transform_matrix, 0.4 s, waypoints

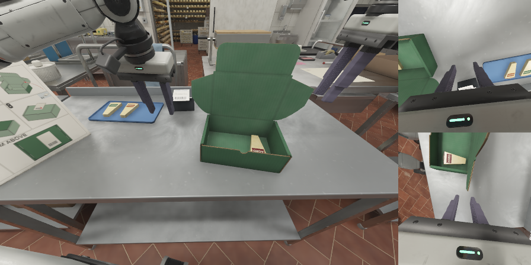R 571 -249 1008, 0 9 -100, 100 4 0, 35. L 486 216 947, 27 2 -96, -8 100 0, 54. Base. Head 13 41. Camera 152 18 1171, 73 16 -66, 22 -98 0
right matrix: -0.037 0.999 0.000 0.571 0.996 0.037 0.086 -0.249 0.086 0.003 -0.996 1.008; gripper: 0.035
left matrix: -0.960 -0.082 0.268 0.486 -0.080 0.997 0.021 0.216 -0.268 -0.002 -0.963 0.947; gripper: 0.054
base: 0.000 0.000 0.000
head: 0.219 0.721

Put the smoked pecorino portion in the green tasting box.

left matrix: -0.951 -0.105 0.291 0.552 -0.100 0.994 0.033 0.349 -0.293 0.002 -0.956 0.940
